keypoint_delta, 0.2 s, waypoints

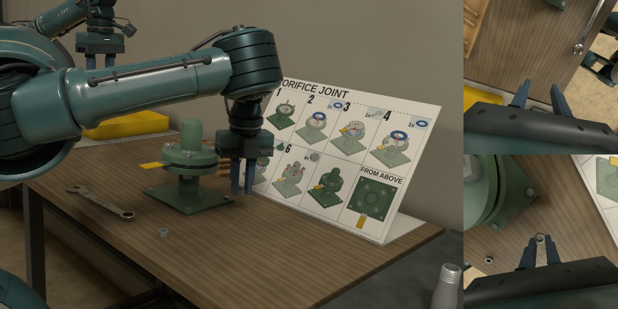R 46 345 950, 2 100 0, 95 -2 30, 18. L -308 190 1204, 0 100 0, -61 0 -79, 40. Base. Camera 412, 2 28 96, 100 -8 0

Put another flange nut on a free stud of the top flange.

R471460496506500498491500504 L500500500497500497502500504 B500500500
